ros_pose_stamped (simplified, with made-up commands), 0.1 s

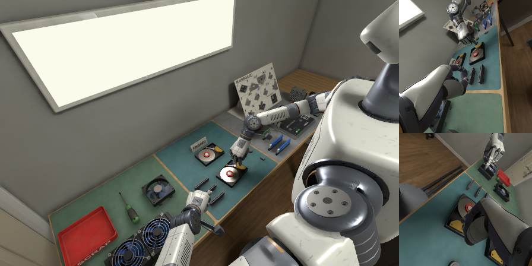R 377 -186 51, -4 -1 -100, 13 99 -2, 0, tips 24 47 83, 16 53 126, 6 43 79, -10 40 68, -23 38 63. L 396 140 93, 15 -21 -97, -25 94 -24, 0, tips 33 -78 95, 29 -110 121, 5 -41 64, -10 -38 59, -22 -37 55. Base. Camera 160 446 837, 45 -60 -66, -82 -57 -4
right_pose: {position: {x: 0.3766, y: -0.1865, z: 0.0514}, orientation: {x: -0.066, y: -0.998, z: 0.006, w: 0.021}}
right_gripper: {position: 0.0000}
right_thumb: {thumb_x: 0.0241, thumb_y: 0.0466, thumb_z: 0.0826}
right_index: {index_x: 0.0165, index_y: 0.0532, index_z: 0.1261}
right_middle: {middle_x: 0.0063, middle_y: 0.0434, middle_z: 0.0792}
right_ring: {ring_x: -0.0101, ring_y: 0.0402, ring_z: 0.0685}
right_little: {little_x: -0.0235, little_y: 0.0382, little_z: 0.0634}
left_pose: {position: {x: 0.3956, y: 0.1395, z: 0.0932}, orientation: {x: -0.133, y: 0.982, z: -0.115, w: 0.061}}
left_gripper: {position: 0.0000}
left_thumb: {thumb_x: 0.0327, thumb_y: -0.0780, thumb_z: 0.0946}
left_index: {index_x: 0.0290, index_y: -0.1097, index_z: 0.1212}
left_middle: {middle_x: 0.0054, middle_y: -0.0406, middle_z: 0.0639}
left_ring: {ring_x: -0.0100, ring_y: -0.0376, ring_z: 0.0588}
left_little: {little_x: -0.0220, little_y: -0.0375, little_z: 0.0547}
base: {forward: 0.0000, left: 0.0000, turn_left: 0.000}

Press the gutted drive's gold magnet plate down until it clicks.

right_pose: {position: {x: 0.3766, y: -0.1864, z: 0.0514}, orientation: {x: -0.066, y: -0.998, z: 0.006, w: 0.021}}
right_thumb: {thumb_x: 0.0221, thumb_y: 0.0446, thumb_z: 0.0806}
right_index: {index_x: 0.0165, index_y: 0.0502, index_z: 0.1251}
right_middle: {middle_x: 0.0063, middle_y: 0.0435, middle_z: 0.0742}
right_ring: {ring_x: -0.0102, ring_y: 0.0403, ring_z: 0.0659}
right_little: {little_x: -0.0225, little_y: 0.0392, little_z: 0.0594}
left_thumb: {thumb_x: 0.0327, thumb_y: -0.0786, thumb_z: 0.0947}
left_index: {index_x: 0.0289, index_y: -0.1095, index_z: 0.1211}
left_middle: {middle_x: 0.0054, middle_y: -0.0398, middle_z: 0.0647}
left_ring: {ring_x: -0.0101, ring_y: -0.0377, ring_z: 0.0587}
left_little: {little_x: -0.0218, little_y: -0.0374, little_z: 0.0551}
base: {forward: 0.0000, left: -0.0002, turn_left: 0.000}
